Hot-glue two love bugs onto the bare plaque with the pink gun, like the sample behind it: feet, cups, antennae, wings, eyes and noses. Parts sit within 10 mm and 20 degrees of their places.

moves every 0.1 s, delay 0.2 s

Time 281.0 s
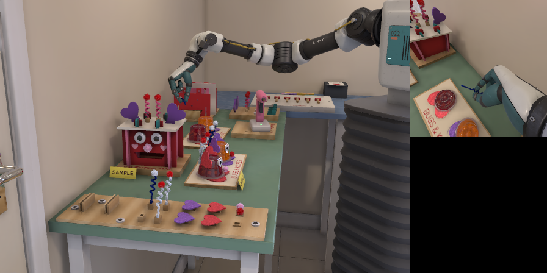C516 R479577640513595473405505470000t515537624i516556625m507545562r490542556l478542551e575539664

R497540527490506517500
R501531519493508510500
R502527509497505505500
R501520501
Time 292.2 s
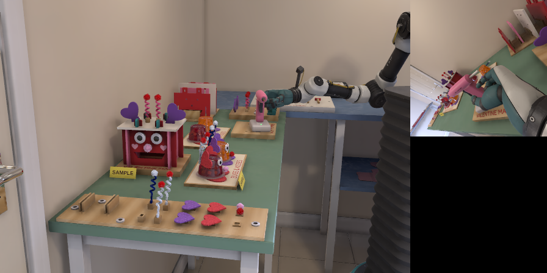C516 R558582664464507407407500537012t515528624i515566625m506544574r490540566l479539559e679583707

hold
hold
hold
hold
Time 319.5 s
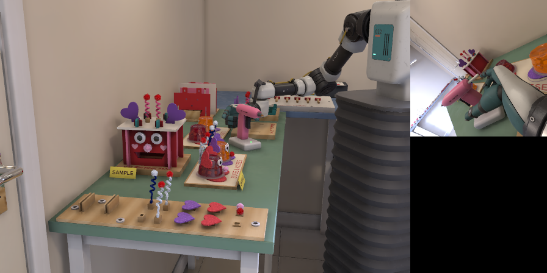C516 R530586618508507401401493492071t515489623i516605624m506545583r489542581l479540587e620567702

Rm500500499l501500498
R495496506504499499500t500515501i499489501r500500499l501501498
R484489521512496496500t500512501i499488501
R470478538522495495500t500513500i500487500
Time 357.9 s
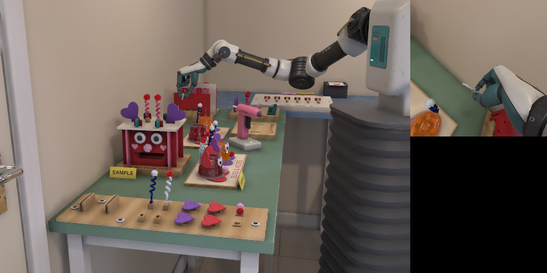C516 R478582667476597494404475486000t515537624i516556625m507545562r490543556l478542551e588554655

R498544498497491502500
R500530497
R502519498
R502508499
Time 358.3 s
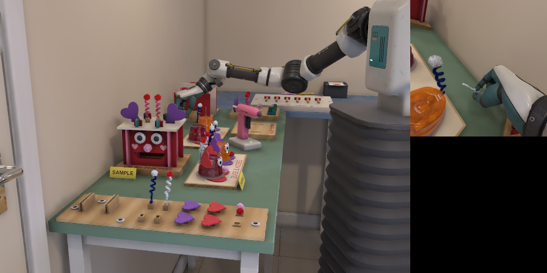C516 R476600667475596485408471472000t515537624i516556625m507545562r490543556l478542551e582555650

Rt503509497
hold
hold
Rt501505499i501494498
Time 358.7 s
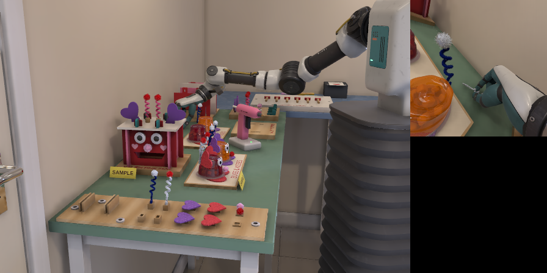C516 R476606667475595484409471471000t516537624i516556625m507545562r490543556l478542551e580556648

Rt499501500i500499500
Rt499498500i500502500
Rt500497500i500504500
Rt500493500i499508500m500500502r500499501l500499501
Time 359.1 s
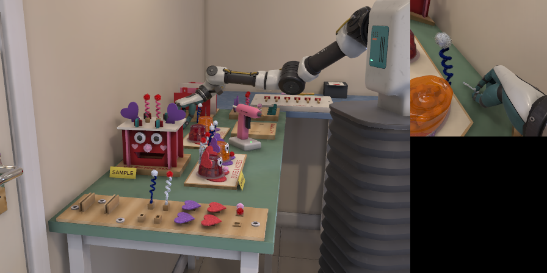C516 R476606667475595484409471471000t516536624i516557626m507545562r490543556l478542551e580556648

Rt500492500r500497503
Rt499492500m500500505r500498506l501498505
Rt499493500m500499508l501499503
R503496499r500500503l501498504
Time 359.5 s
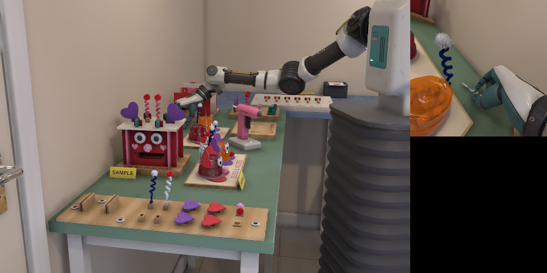C516 R475605667475595484409471471008t516531624i515564625m507545564r490541557l478541552e580556648

R505489501t499495501m499501504r500500502l501499503
R507480502t499496501m499500502r500500502
R508471503t499502501m500500502r500500502l500500502
R509471503t500504500r500500502
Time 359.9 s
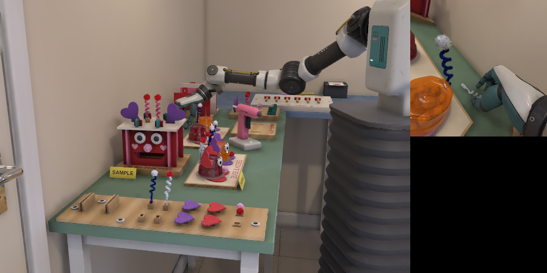C516 R476604668475595484409471471016t515524624i515565626m506544572r490540563l479539557e582556650

R507475502t500504500m500500502r500500502l500500501
R505482501l500501501
hold
hold
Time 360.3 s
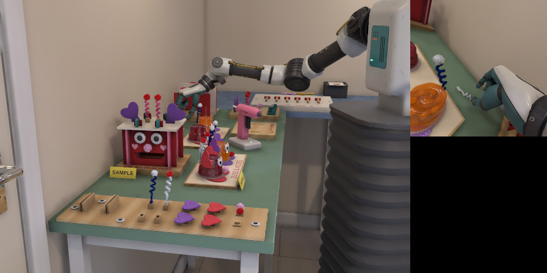C516 R479594669475595484409471471012t515527625i515565626m506544574r490540566l479539559e586553654

hold
hold
R502486494496500503500
R503473487492500505500
R506460477487499507500
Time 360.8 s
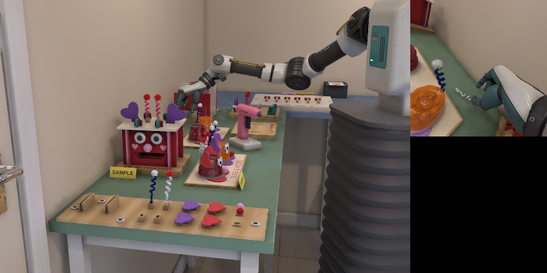C516 R479593669475595484409471471012t515528625i515565626m506544574r490540566l478539559e587553655

R510457468484498506500
R514458459482496504500
R518462454481494500500
R523469450480492497500
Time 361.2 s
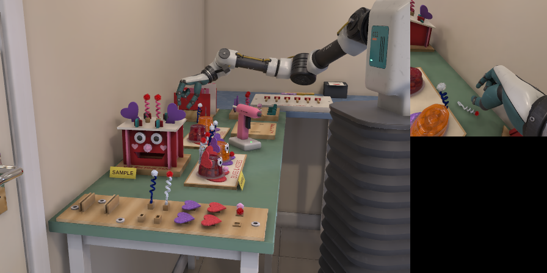C516 R480581661468590470411461475012t515528625i515565626m506544574r490540566l478539559e594549661

R527476449480491494500
R532484450481490491500
R536489452482488488500
R540494458483487488500
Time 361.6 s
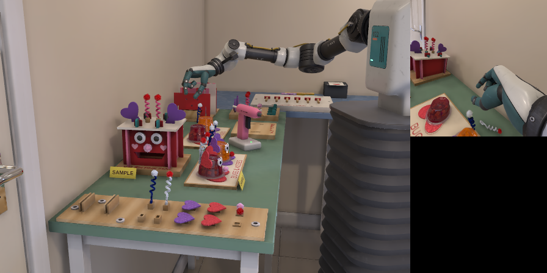C516 R490568640476579444412458478012t515528625i515565626m506544574r490540566l478539559e602537670

R540498465485487489500
R534501477489489493500
R526503488492492497500
R514503496
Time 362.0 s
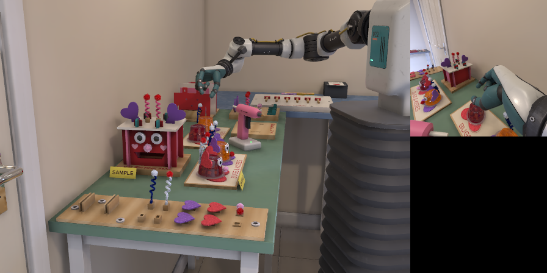C516 R505567625497568426410466472012t515528625i515565626m506544574r490540566l478539559e606528673

R506501499498498500500
hold
hold
hold
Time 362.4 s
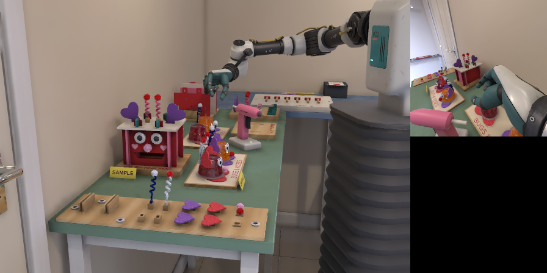C516 R510568623502563423411465469012t515528625i515565626m506544574r490540566l478539559e606527674

hold
hold
R501499499
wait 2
B499499501
B497495503
R501499499 B493488507
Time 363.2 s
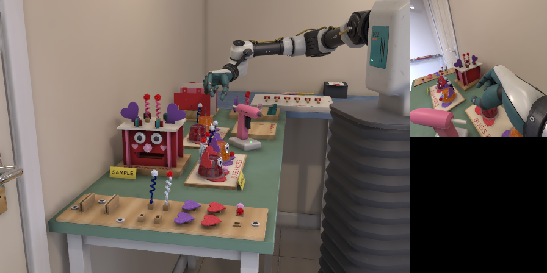C516 R510568623502563423411465469012t515528625i515565626m506544574r490540566l478539559e606527673

B490482511
B486476515
B484472518
B481468520
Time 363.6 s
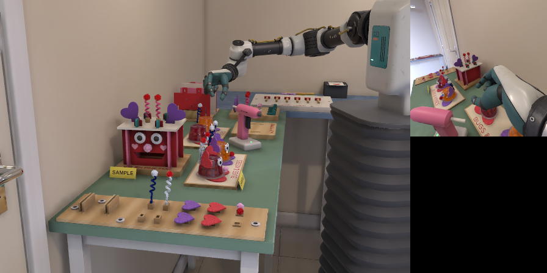C516 R510568625504563423412465467012t515528625i515565626m506544574r490540566l478539559e605527680

B480465522
B479464523
B480464523
B480465522
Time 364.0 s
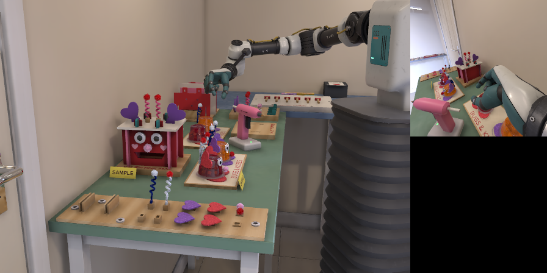C516 R512568632508563423414465463012t515528625i515565626m506544574r490540566l478539559e604527689

B481467521
B483470519
B486475516
B488479513
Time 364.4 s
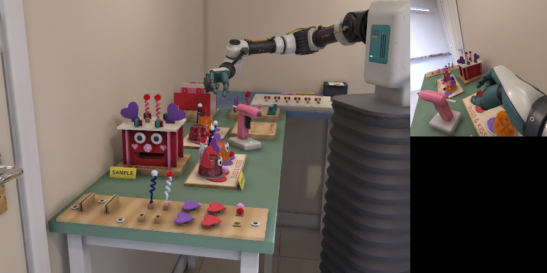C516 R513568639513563424417465457012t515528625i515565626m506544574r490540566l478539559e601527702

B491486509
B495492505
hold
hold
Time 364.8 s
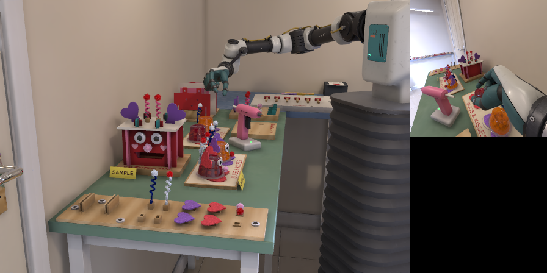C516 R513568644516563424418465454012t515528625i515565626m506544574r490540566l478539559e599527711

hold
hold
hold
hold
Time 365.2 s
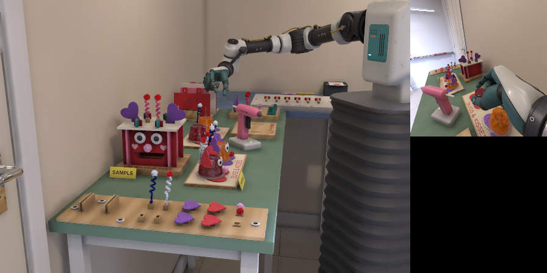C516 R513568644516564424418465454012t515528625i515565626m506544574r490540566l478539559e598527711

hold
hold
R507508492497500497500
R514518485494500492500
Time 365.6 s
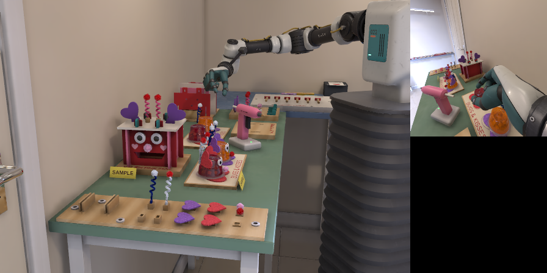C516 R513568644516563424418465454012t515528625i515565626m506544574r490540566l478539559e598527711

R520530476488502487500
R522534472485505484500
R520535469480509481500
R518531469478512479500
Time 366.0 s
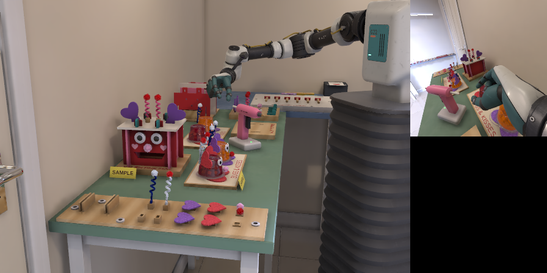C516 R517574640521556420415469457012t515528625i515565626m506544574r490540566l478539559e600533710

R518524468478512478500
R520516468480510480500
R520508471484507484500
R516502478490505489500
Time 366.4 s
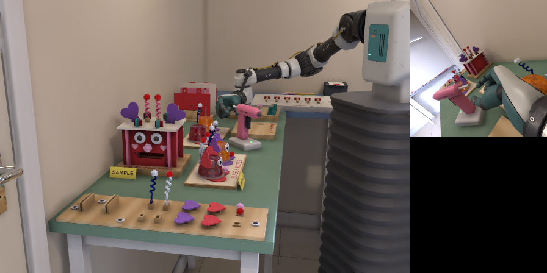C516 R524585628520526406404484475012t515528625i515565626m506544574r490540566l478539559e608550705

R509499488495503495500
R504498495
R501499499500500500500
R500499499
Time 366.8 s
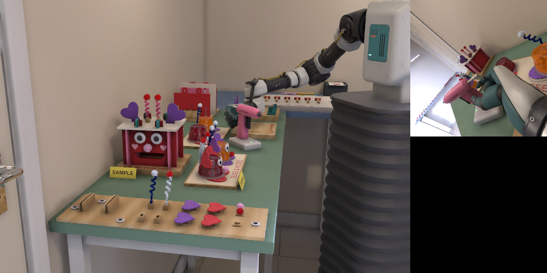C516 R530587619515507401401497485012t515528625i515565626m506544574r490540566l478539559e614557703

hold
hold
Rt500499500i500502500
Rt500491501i500512502m499501511r500499505l501499501
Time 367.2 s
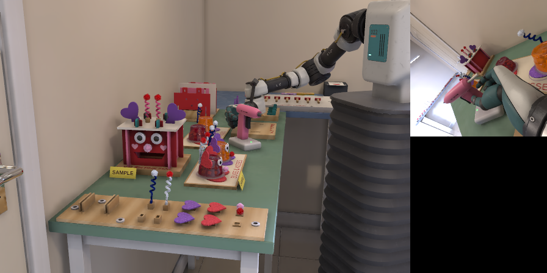C516 R530587619515507401401497484012t515528625i515565626m506544574r490540566l478539559e613557703

Rt500477502i502526502m498510532r499501525l502497513
Rt500467499i502530499m498539546r498527550l499509538
Rt500470497i502524497m498559537r497557548l493541546
Ri505516497m500543518r499558527l492565527
Ri504508498m501523501r500534506l492552505
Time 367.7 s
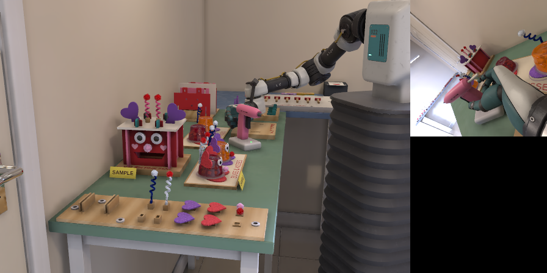C516 R530587619515507401401497484051t515506626i517590628m504555609r489542596l480536577e613557703

Rm500510499r500516498l500523495
Rr500510498l501509496
R501499498t500503501i500497501m500496500r500500499l502497501
R502501489500501500500t500509502i500488501m500489500r500489500l500497501
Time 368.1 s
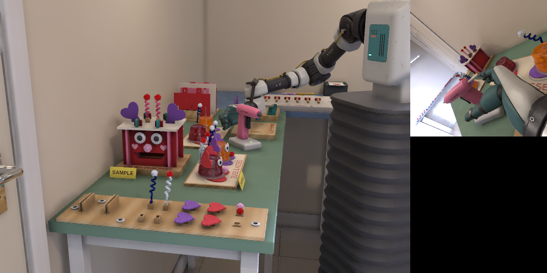C516 R530587619515507401401497484096t515488623i521604625m504604625r488602622l472600605e613557703

R504505477t500508501i500489500m500489500l500495503
R506506467500501500500i500498499m500495500r500496500l500496502
R506505462500501500500t500503499i500500499m500497500r500498500
R505502464t500504500i500499500l500499501
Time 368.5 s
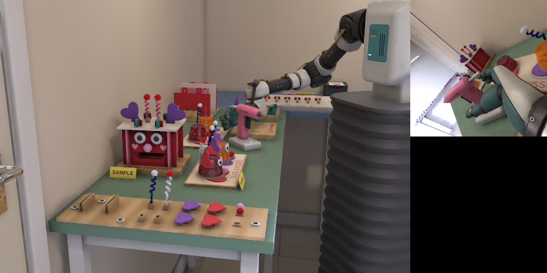C516 R531588616515507401401497485083t515496625i521593626m504595625r488595622l472598606e615560701

R504501467l500499501
R503500475t500510501i500494501m500497500
R502500482t500501500i501500500m500500499
R500499491501501500500i500501500m500501500
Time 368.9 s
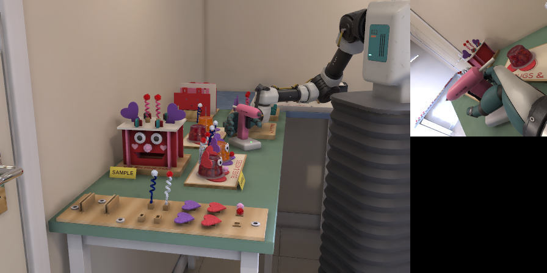C516 R533589602514507401401497486077t515500624i521592625m504592625r488593622l472595607e621573689

R500499496
hold
hold
hold
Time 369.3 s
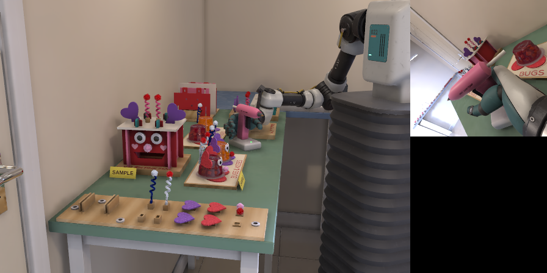C516 R533590598513507401401497487076t515501624i521592626m504593625r488593622l472594607e623578683

hold
hold
R500499498
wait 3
Rt501505500i500489500m500488500r500488500l498496501
Ri501483500m500487501r499484500l496486504
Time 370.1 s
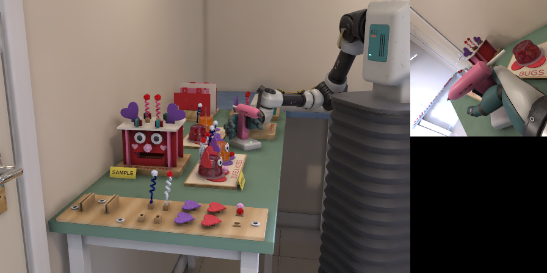C516 R533590598513508401401497487076t515501624i521592626m504593625r488593622l472594607e623578683

Ri503492502m499492503r497482499l497483504
Ri502492502m499492503r499483497l499483503
Ri500492501m499490502r500483496l502484501
Ri499490500m500488500r502484495l502484499
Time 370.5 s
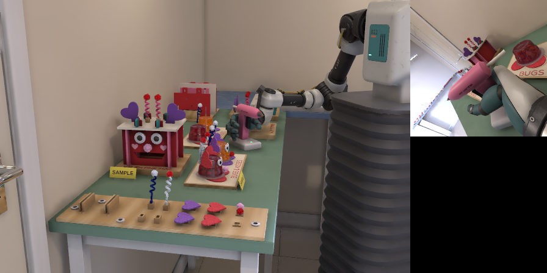C516 R533590598513507401401497487060t515506624i523580627m503581628r486574621l469579612e623578683

Ri499489500m501487499r502485493l502484498
Ri499489499m501487498r502486492l504485497
Ri499488498m501487497r502486491l506486496
Ri499490498m500491498r502487490l507488495
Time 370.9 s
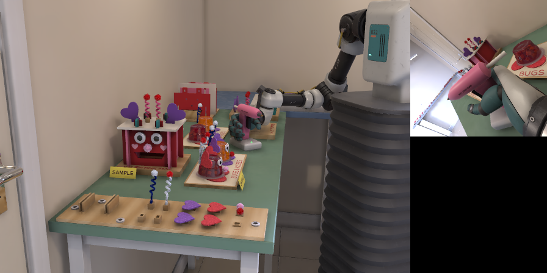C516 R533590598513507401401497487045t516506625i522567628m504566628r488553614l471558611e623578683

Rr502488490l507488493
Rr501489489l506488492
Rr501491488l505488492
Rt502513500i500493497m501488493r501493489l501500498
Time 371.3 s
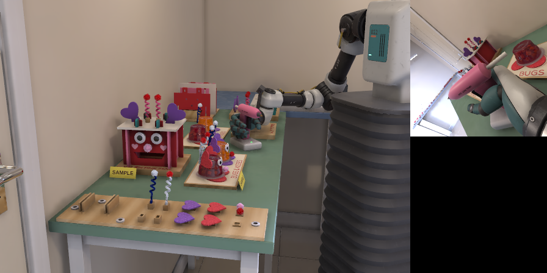C516 R533590598513507401401497487034t516506625i521555626m504555626r490535599l480539602e623578683

Rm501488492r501493487l503496495
Rt502519499i500494497m501490493r501494487l504495494
Rt501516499i500496497m501495494r501496490l504494493
Rt500511500i500496497m500496495r500499492l504495493
